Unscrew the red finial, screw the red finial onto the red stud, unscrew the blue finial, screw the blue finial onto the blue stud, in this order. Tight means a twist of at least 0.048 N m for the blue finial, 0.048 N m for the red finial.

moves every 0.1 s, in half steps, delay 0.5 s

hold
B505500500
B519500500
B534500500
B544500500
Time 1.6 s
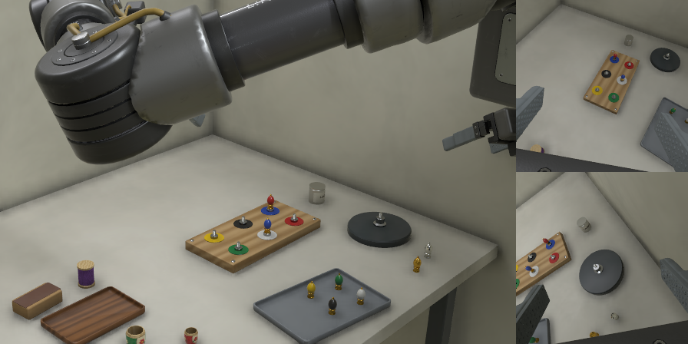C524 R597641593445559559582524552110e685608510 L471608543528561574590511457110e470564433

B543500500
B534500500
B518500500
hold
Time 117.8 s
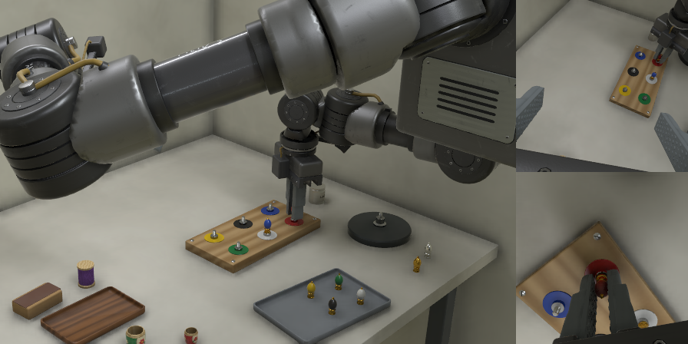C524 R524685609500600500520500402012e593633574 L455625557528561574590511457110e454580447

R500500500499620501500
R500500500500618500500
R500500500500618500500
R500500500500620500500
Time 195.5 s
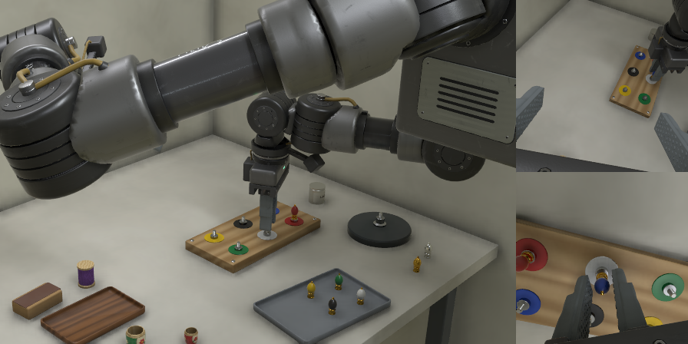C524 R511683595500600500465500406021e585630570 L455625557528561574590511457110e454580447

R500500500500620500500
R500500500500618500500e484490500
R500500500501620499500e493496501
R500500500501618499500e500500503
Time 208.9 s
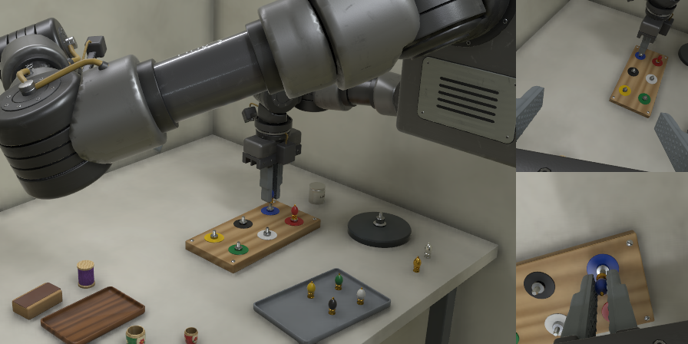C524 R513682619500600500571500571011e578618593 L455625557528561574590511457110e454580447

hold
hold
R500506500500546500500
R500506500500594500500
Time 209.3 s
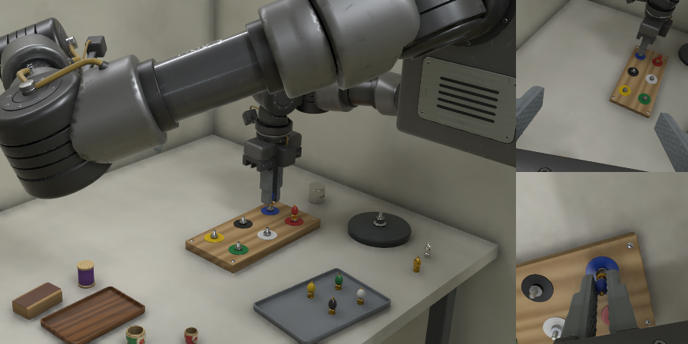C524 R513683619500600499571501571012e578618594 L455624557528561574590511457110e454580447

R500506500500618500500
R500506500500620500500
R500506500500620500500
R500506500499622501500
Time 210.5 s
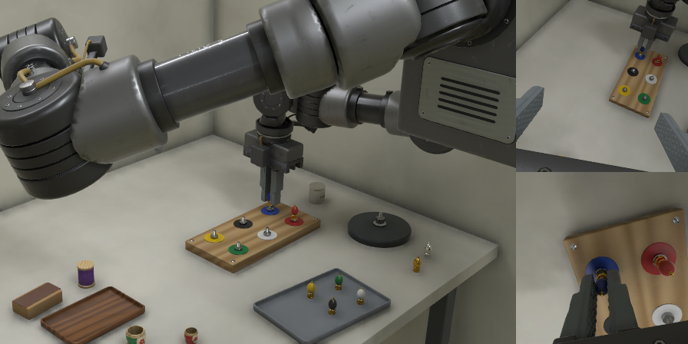C524 R513683619499600501557501418012e582625583 L455624557528561574590511457110e454580447

R499506501497620500500
R499506501499620501500e474486491
R499506501500620500500
R499506501500622500500
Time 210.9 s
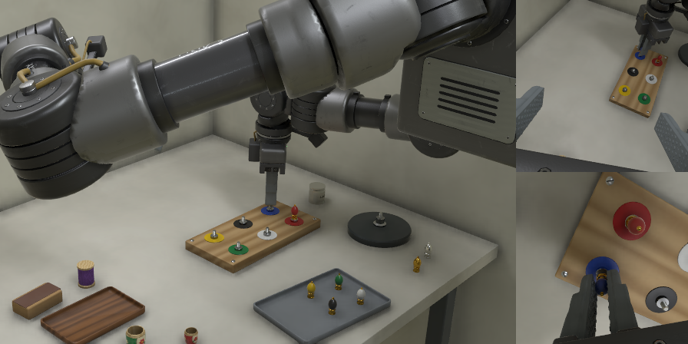C524 R513683619500600501476501403012e581625581 L455624557528561574590511457110e454580447

R500506500500620500500
R499506501499620501500
R499506501499620501500
R500506500500622500500
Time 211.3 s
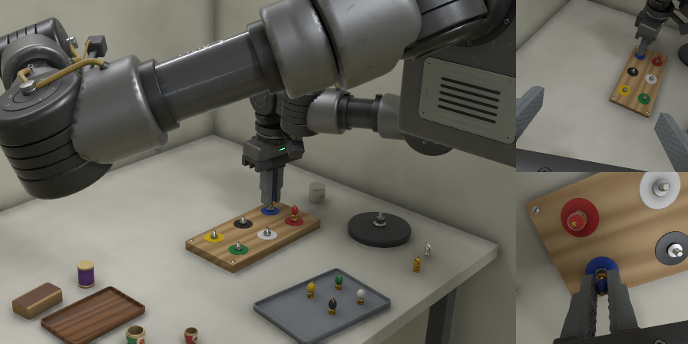C524 R513683619500600501412501452012e576622580 L455624557528561574590511457110e454580447

R500506500500622500500e475482490
R500506500500620500500e490492495
R500506500500620500500e500500497
R500506500500620500500e501502499
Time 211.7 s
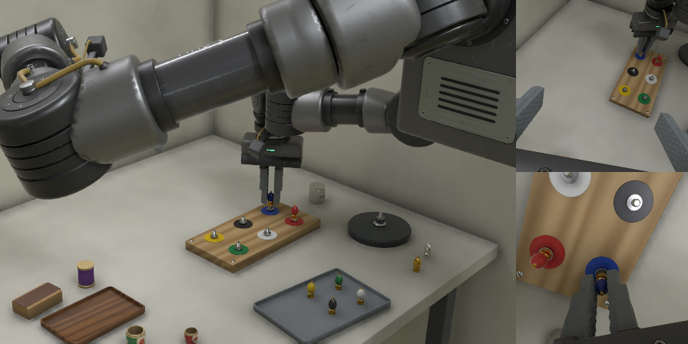C524 R513683619500600500403500523012e571619579 L455624557528561574590511457110e454580447

R500506500500620500500e500502497
R500506500500614500500e500502497
R500506500500576500500
hold
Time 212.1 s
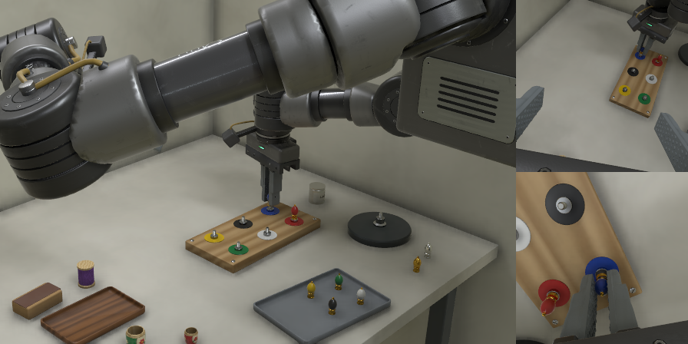C524 R513683619501600500461501592012e566615577 L455624557528561574590511457110e454580447

R500506500500506500500
hold
hold
R500506500500500500510
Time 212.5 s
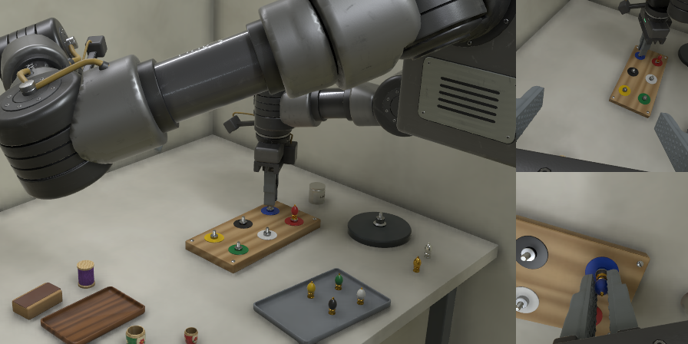C524 R513683619500600499528500596012e566615577 L455624557528561574590511457110e454580447

R500506500500500500509
hold
hold
R501498499500476500500
R501498499500430500500
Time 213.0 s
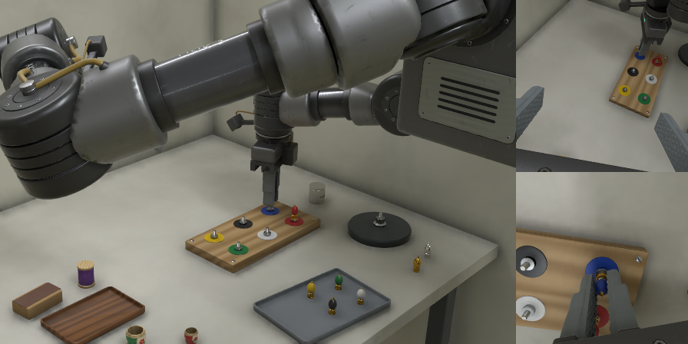C524 R513683619500600500534500594012e565615577 L455624557528561574590511457110e454580447

R500500500500396500500e541530510
R501500501499382501500
R501500501499380501500
R501500501499380501500
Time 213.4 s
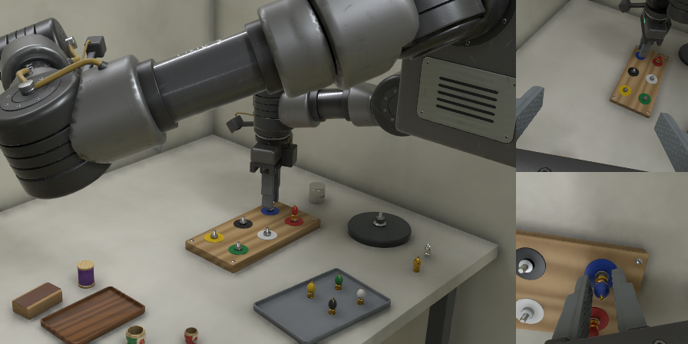C524 R513684619501600499533500594021e565615577 L455625557528561574590511457110e454580447

R500500500500382500500
R500500500500382500500
R500500500499382501500
R501500501499382501500
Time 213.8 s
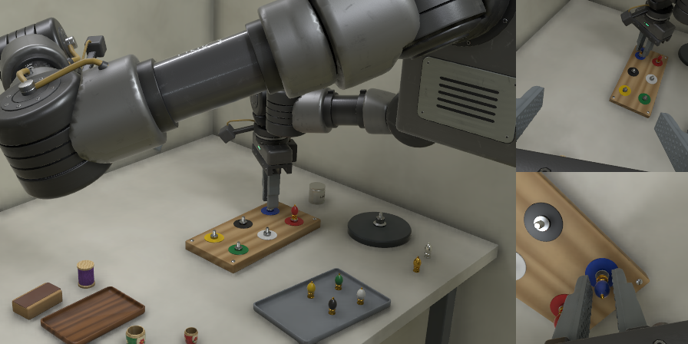C524 R513684619501600500454501589021e573621579 L455624557528561574590511457110e454580447

R500498500499382501500
R501500499500382500500
R500500500500382500500
R500500500500382500500
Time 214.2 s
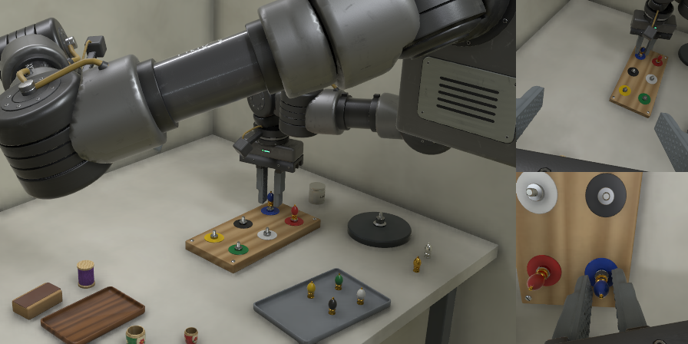C524 R513684619501600501406501535021e577623580 L455624557528561574590511457110e454580447

R500500500499382501500
R500500500499380501500
R500500500500380500500
R500498500500382500500
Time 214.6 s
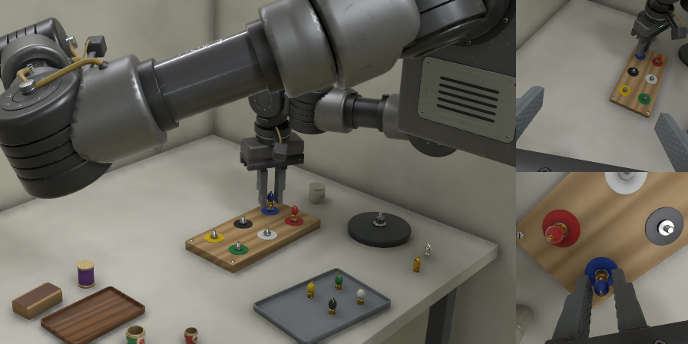C524 R513684619501600501411501454021e581624582 L455624557528561574590511457110e454580447

R500500500499384499500
R499500501499382499500
R500500500500380500500
R500498500500380500500
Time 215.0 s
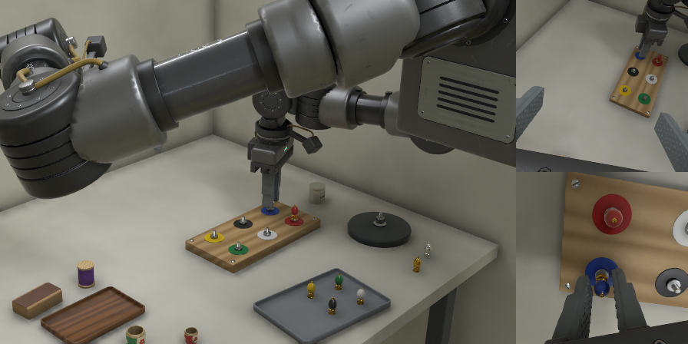C524 R513684619500600501475501403021e582624584 L455624557528561574590511457110e454580447

R500498500500382500500
R500498500500382500500
R501500499499382499500
R501500501499382499500
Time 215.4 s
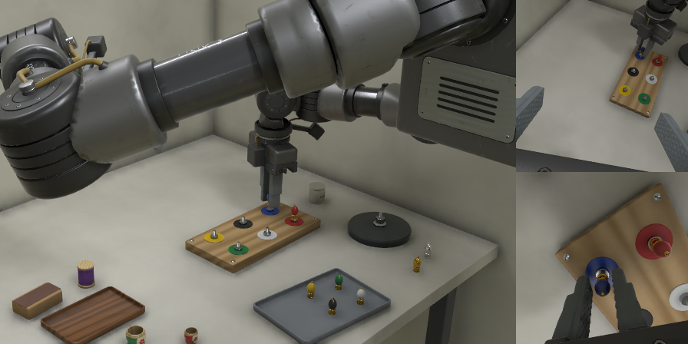C524 R513684619500600500555500416021e580622588 L455624557528561574590511457110e454580447

R500498500497382500500
R500500500497382500500
R500498500500408500500
R501498501500452500500
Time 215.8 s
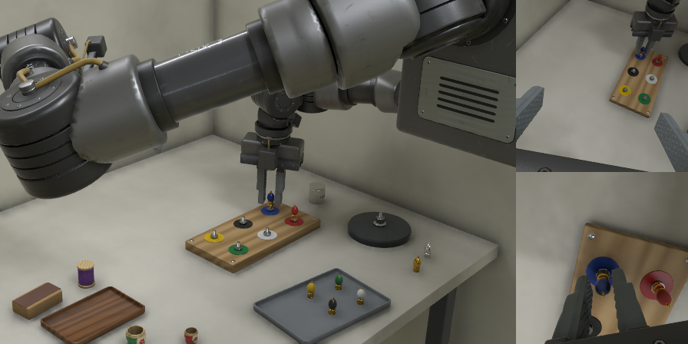C524 R513684619500600501600500496021e577615598 L455624557528561574590511457110e454580447

hold
hold
R500500500500502500492
hold
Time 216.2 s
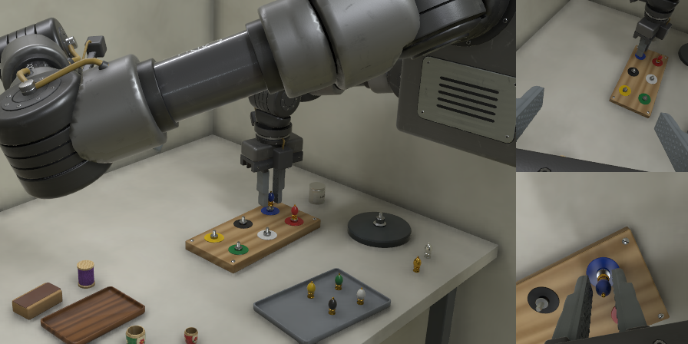C524 R513684619500600500578500563021e575610604 L455625557528561574590511457110e454580447

hold
R501500499500500500493
R501500499500500500494
hold
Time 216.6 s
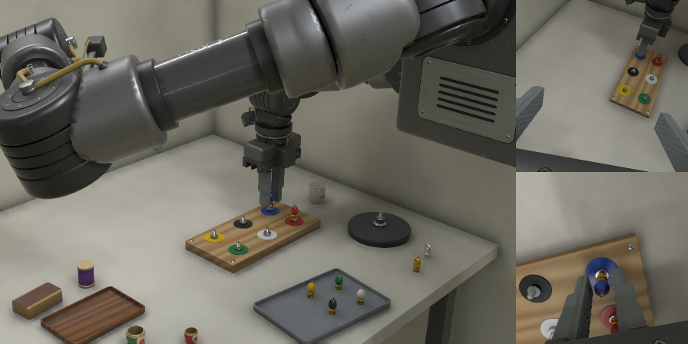C524 R513683619500600500570500572021e575608605 L455624557528561574590511457110e454580447

R501500499500524500495
R500500500500568500500
R500500500500602500500e510530472
R499500499500616500500
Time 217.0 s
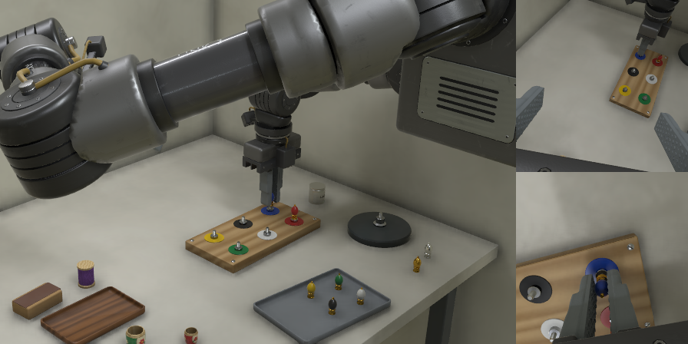C524 R513683619500600500570500572012e575608605 L455625557528561574590511457110e454580447

R499500499499620501500
R499502499500620503500
R499502499501618501500
R499502499500618500500
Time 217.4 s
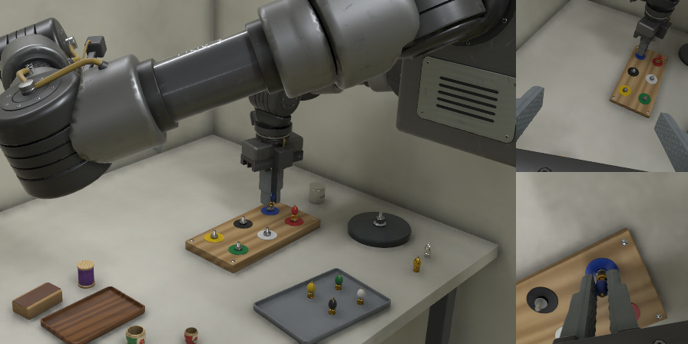C524 R513683620500600500588500548012e575609604 L455625557528561574590511457110e454580447

R499502499499620501500
R499502499499620501500
R499502499500620500500
R497502500500620500500
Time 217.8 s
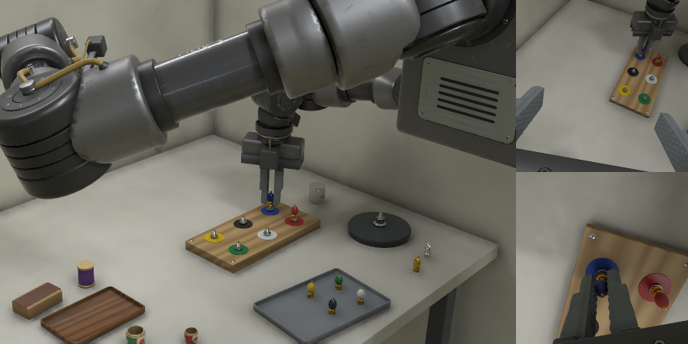C524 R513683620499600500591501459012e578618595 L455624557528561574590511457110e454580447

R497502500499618501500
R497502500499618501500
R499502501499620501500
R499502501500618500500
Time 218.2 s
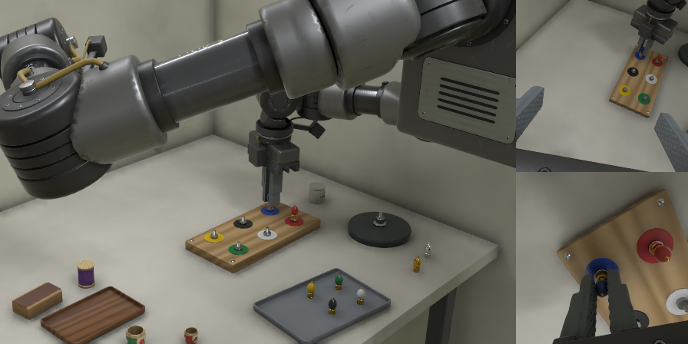C524 R513684619500600501532501405012e581622588 L455624557528561574590511457110e454580447

R499502501500618500500
R499502501501620501500
R499502501500620503500
R499502501500620503500
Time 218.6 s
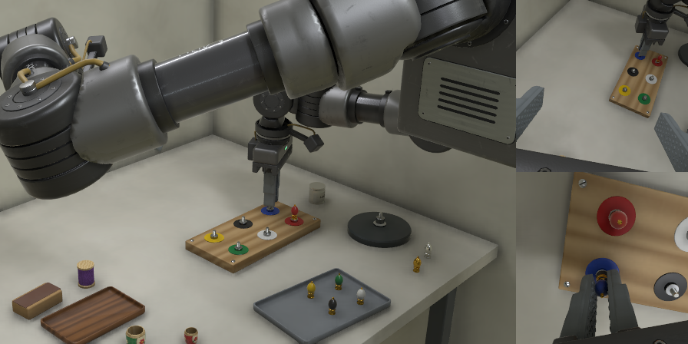C524 R513684619500600501452501412012e581624584 L455624557528561574590511457110e454580447

R499502501500618500500
R499502501500618500500
R499502501500618500500
R499502501500618500500
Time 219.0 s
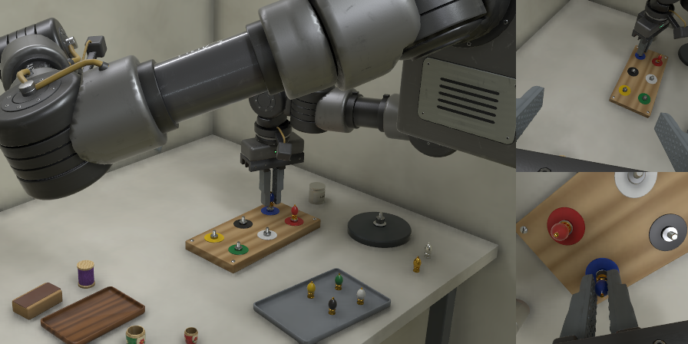C524 R513684619501600501406501466012e581625582 L455624557528561574590511457110e454580447

R501502501500618500500
R501502501501620501500
R501502501500620500500
R501502501500618500500
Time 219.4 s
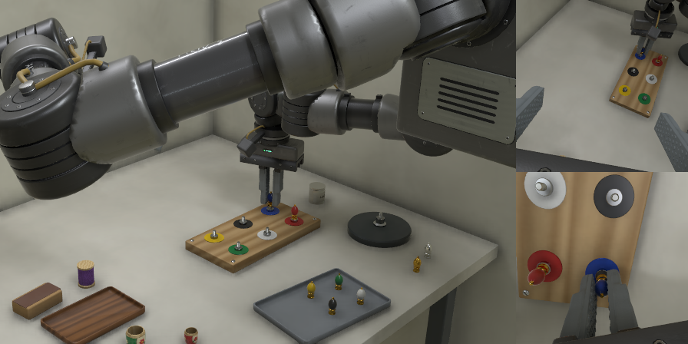C524 R513684619501600500416501555012e577623580 L455624557528561574590511457110e454580447

R500502500500594500500
R500502500500548500500
R500502500499514499500
hold
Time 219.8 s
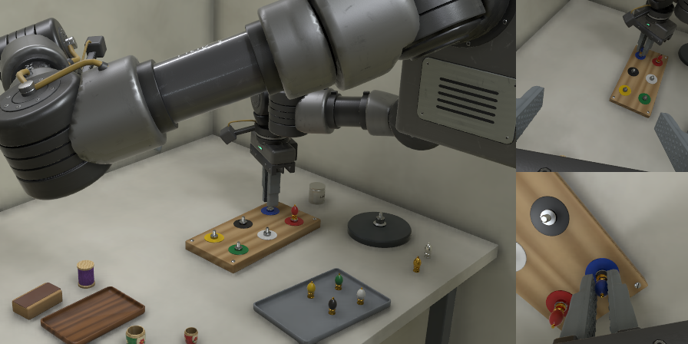C524 R513684619500600500484500599012e571619578 L455625557528561574590511457110e454580447

hold
R501502499500498500510
R501502499500498500509
hold
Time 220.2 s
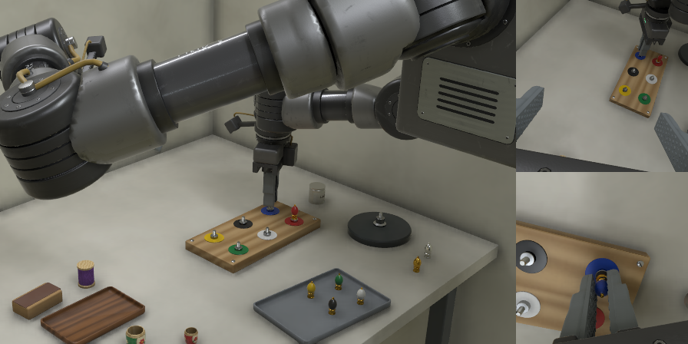C524 R513684619500600500526500597012e567616577 L455624557528561574590511457110e454580447

hold
R499498501500492500500
R499498501500454500500
R500498503500410500500
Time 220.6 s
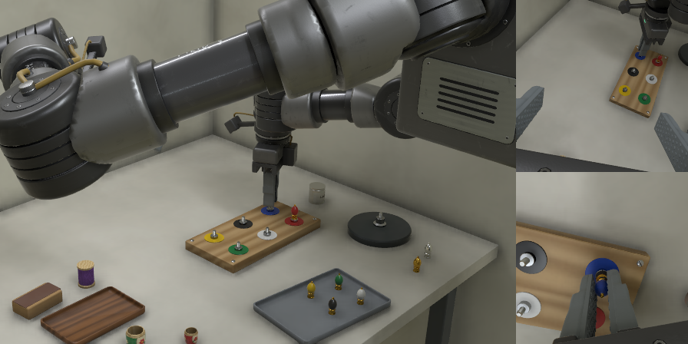C524 R513684619500600499526500596021e567616577 L455625557528561574590511457110e454580447

R501500501500386500500
R503500500500382500500
R503500500499380501500
R501500499499380501500
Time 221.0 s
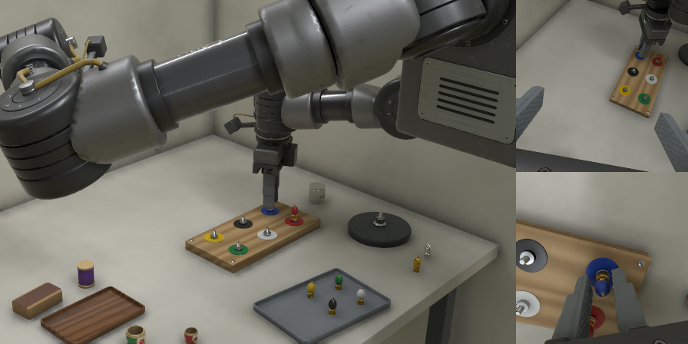C524 R513684619501600499522501598021e567616577 L455624557528561574590511457110e454580447

R500500500499380501500
R500500500500380500500
R500500503500382500500
R500500500499382501500
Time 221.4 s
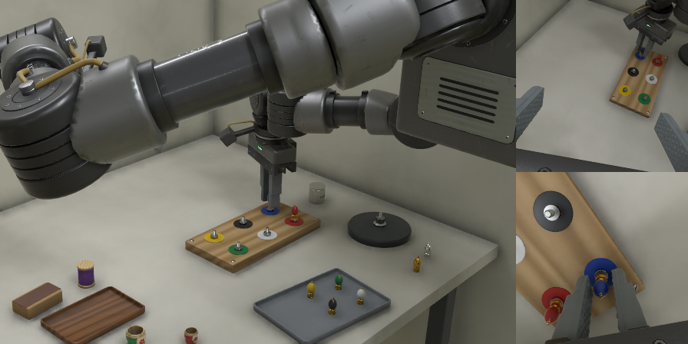C524 R513684619501600500438501578021e574621580 L455624557528561574590511457110e454580447

R500500500499382501500
R500500500499382501500
R500500500500382500500
R500500500500380500500
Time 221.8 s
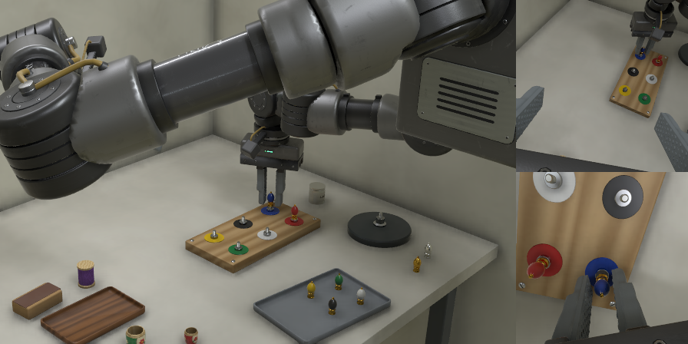C524 R513684619501600501400501506021e579624581 L455624557528561574590511457110e454580447

R500500500500382500500
R500500500500382500500e497490521
R500500500500380500500
R500500500499380499500
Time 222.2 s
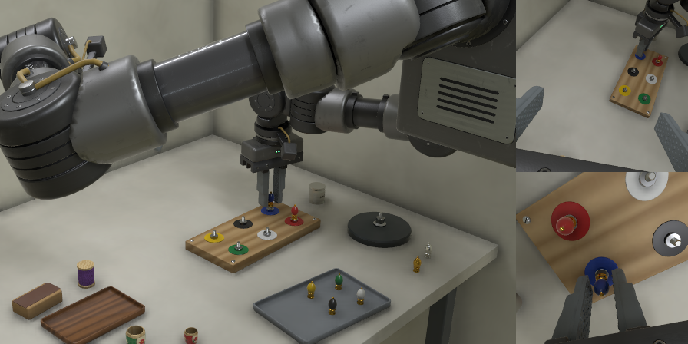C524 R513684619500600501422501438021e581625582 L455624557528561574590511457110e454580447

R500500500499380499500
R500500500497382500500
R500498500499382501500
R500498500500382500500
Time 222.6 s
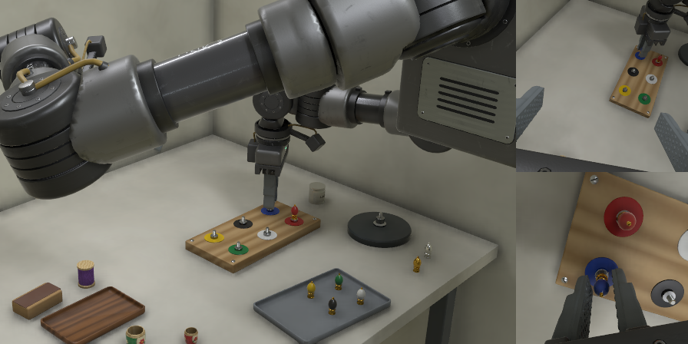C524 R513684619500600501504501400021e581623586 L455624557528561574590511457110e454580447

R500500500500382500500
R500500500499380499500
R503500500499380499500
R500498500500382500500
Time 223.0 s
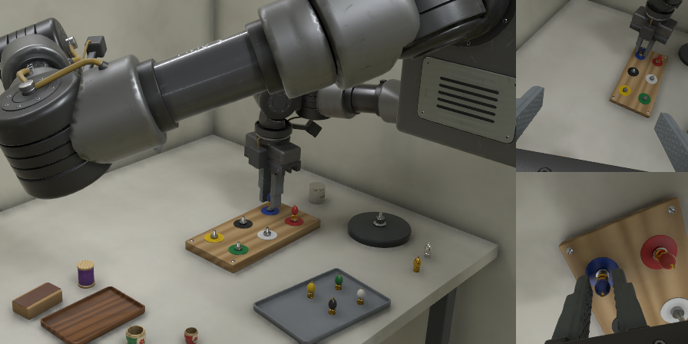C524 R513684619499600500577501436021e579619592 L455625557528561574590511457110e454580447

R500500500500382500500e490472528
R500500500499390499500
R503500500499428499500
hold
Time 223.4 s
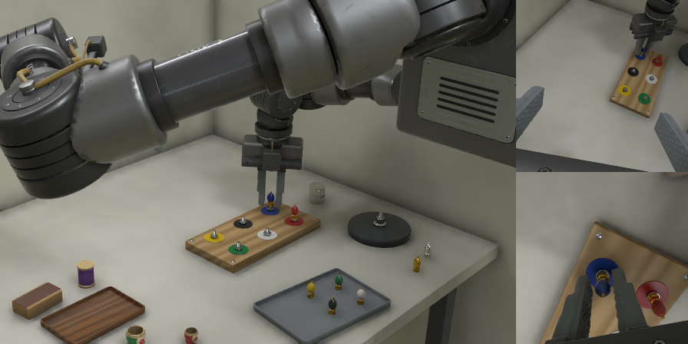C524 R513684619500600500599500515021e576613601 L455625557528561574590511457110e454580447

R500500497499496501500
R499498499499500501492
hold
hold
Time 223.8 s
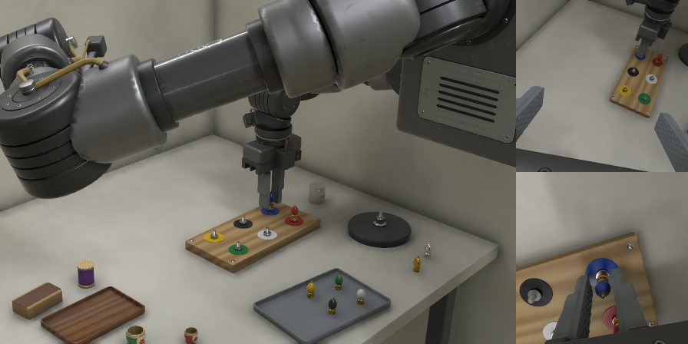C524 R513684619500600500567500574021e575608605 L455624557528561574590511457110e454580447

hold
R500500500500500500494
hold
R500500500500508500500
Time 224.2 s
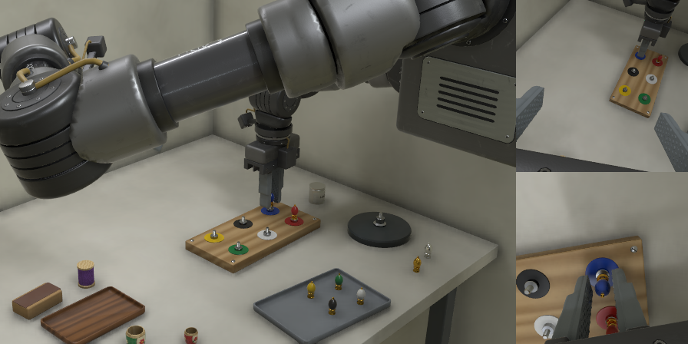C524 R513684619500600499563501578019e575607606 L455624557528561574590511457110e454580447

R500500500500548500500
R500500500500590500495
R500500500500614500500e510532469
R500500500500618500500
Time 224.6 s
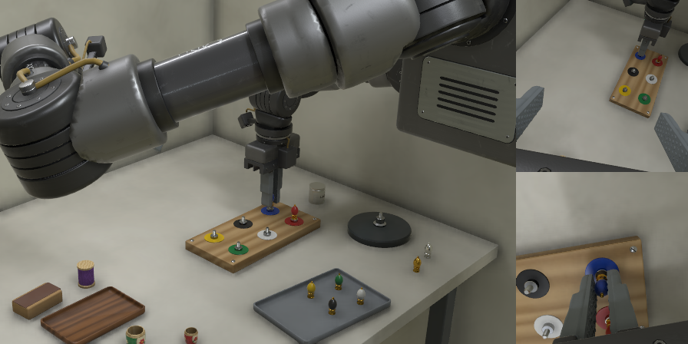C524 R513684619500600499563501578012e575607606 L455624557528561574590511457110e454580447

R499500501500620500500
R499500501500620500500
R499500501500618500500
R499500501500618500500
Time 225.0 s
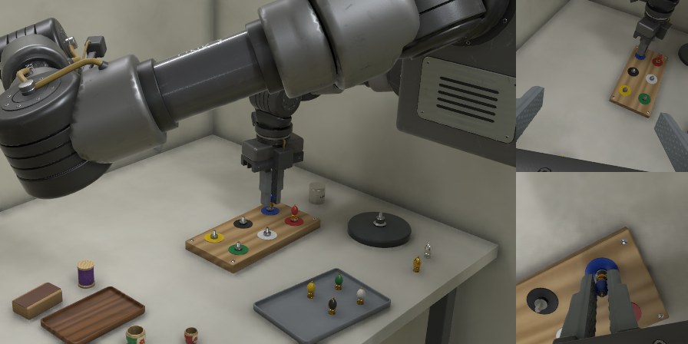C524 R513684619500600499593500537012e576611603 L455625557528561574590511457110e454580447

R499500501500620500500
R500500500500620500500
R500500500500618500500
R500502500500618500500
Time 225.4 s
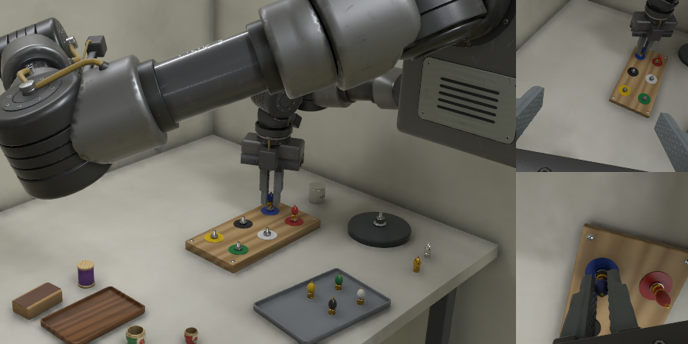C524 R513684619500600500594500465012e577616597 L455624557528561574590511457110e454580447

R500502500500618500500
R500502500500618500500
R500502500500618500500
R500502500500618500500
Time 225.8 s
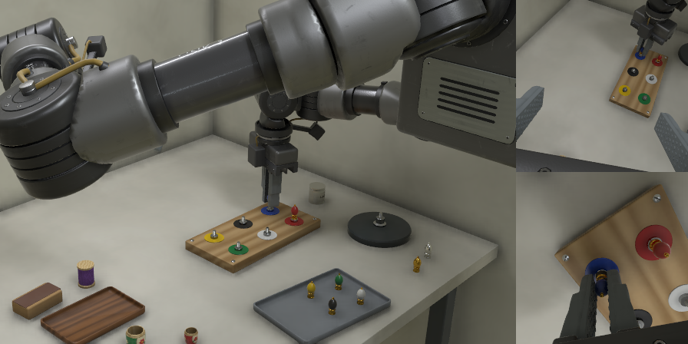C524 R513684619500600500527500404012e580622588 L455624557528561574590511457110e454580447

R500502500500618503500
R500502500500618503500
R500502500500618500500
R500502500500618500500
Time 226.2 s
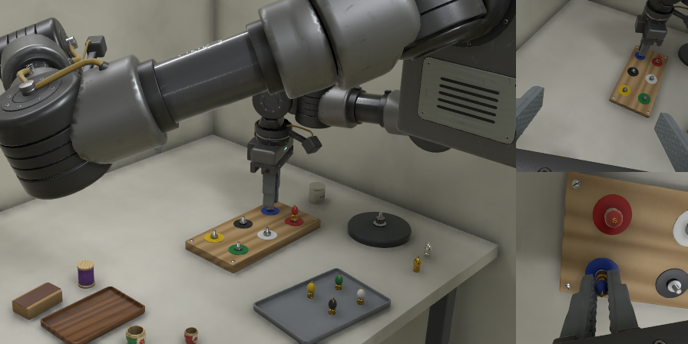C524 R513684619501600501447501415012e581624584 L455624557528561574590511457110e454580447

R500502500500618500500
R500502500500620500500
R500502500500618500500
R500502500500618500500
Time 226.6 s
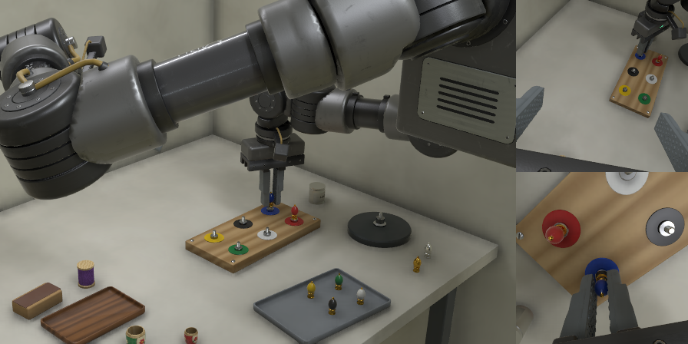C524 R513684619501600501401501483012e580625581 L455624557528561574590511457110e454580447

R500502500500618500500
R500502500500618500500
R500502500500618500500
R500502500500610500500
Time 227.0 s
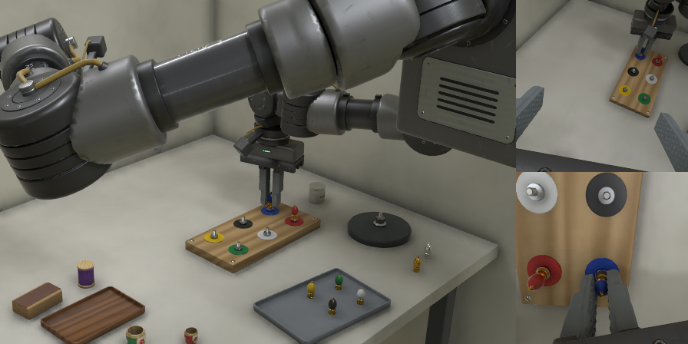C524 R513684619501600500416501554012e578623580 L455624557528561574590511457110e454580447

R500502500500572500500
hold
R500502500500504500500
hold
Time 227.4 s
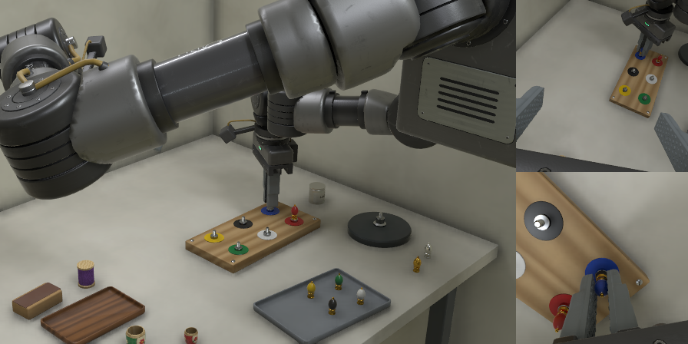C524 R513684619500600499493501600012e570619578 L455624557528561574590511457110e454580447

hold
R500502500500498500510
R500502500500498500509
hold
